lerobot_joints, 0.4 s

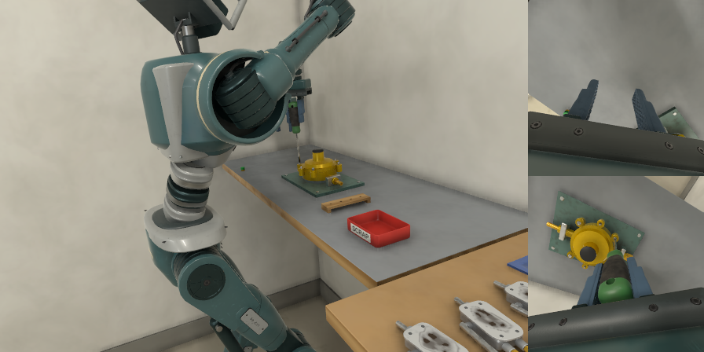R joints 121 -9 -106 81 -57 76 51, 373 131 211, 1 1 -100, -52 85 0, 32. L joints 90 65 -88 88 90 -92 53, 483 402 135, 0 0 -100, 50 -87 0, 50. Torso joints 402. Base. Camera -234 -866 380, 41 87 -29, 88 -45 -11
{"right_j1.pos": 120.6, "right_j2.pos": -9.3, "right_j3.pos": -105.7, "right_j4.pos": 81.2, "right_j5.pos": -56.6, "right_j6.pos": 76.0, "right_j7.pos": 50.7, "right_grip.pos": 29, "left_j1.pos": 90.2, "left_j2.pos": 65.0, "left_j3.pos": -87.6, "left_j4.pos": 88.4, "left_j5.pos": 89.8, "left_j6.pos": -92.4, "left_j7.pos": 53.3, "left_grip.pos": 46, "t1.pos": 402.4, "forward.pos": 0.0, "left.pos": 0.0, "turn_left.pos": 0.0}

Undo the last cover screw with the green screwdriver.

{"right_j1.pos": 114.2, "right_j2.pos": -8.0, "right_j3.pos": -100.0, "right_j4.pos": 80.6, "right_j5.pos": -63.3, "right_j6.pos": 81.1, "right_j7.pos": -0.7, "right_grip.pos": 0, "left_j1.pos": 90.0, "left_j2.pos": 65.0, "left_j3.pos": -87.7, "left_j4.pos": 88.3, "left_j5.pos": 89.7, "left_j6.pos": -92.2, "left_j7.pos": 53.2, "left_grip.pos": 46, "t1.pos": 403.9, "forward.pos": 0.0, "left.pos": 0.0, "turn_left.pos": 0.0}
